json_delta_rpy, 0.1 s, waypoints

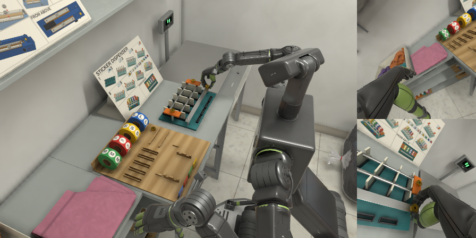R 391 -501 847, -1 0 -100, 93 -36 -1, 17, tips 15 32 123, 24 64 126, 7 63 126, -10 42 56, -22 42 51. L 311 438 1020, -1 0 -100, -100 0 1, 96, tips 15 12 123, 21 -106 124, 4 -106 125, -13 -107 122, -28 -104 102. Base. Camera 147 783 1792, 23 -70 -68, -95 -31 0

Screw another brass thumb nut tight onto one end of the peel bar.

{"right": {"position": {"x": -0.2, "y": 1.2, "z": 0.9}, "rotation": {"roll": -0.2, "pitch": 0.0, "yaw": -33.9}, "grip": 0.02, "thumb": {"thumb_x": 1.3, "thumb_y": 7.0, "thumb_z": -1.8}, "index": {"index_x": -1.1, "index_y": -7.4, "index_z": -2.0}, "middle": {"middle_x": -0.2, "middle_y": -7.2, "middle_z": -3.7}, "ring": {"ring_x": -0.6, "ring_y": 0.5, "ring_z": -0.5}, "little": {"little_x": 0.4, "little_y": 0.0, "little_z": -0.1}}, "left": {"position": {"x": -0.6, "y": 0.5, "z": 0.0}, "rotation": {"roll": 0.1, "pitch": -0.5, "yaw": 0.1}}, "base": {"forward": 0.1, "left": -0.6, "turn_left": 0.0}}
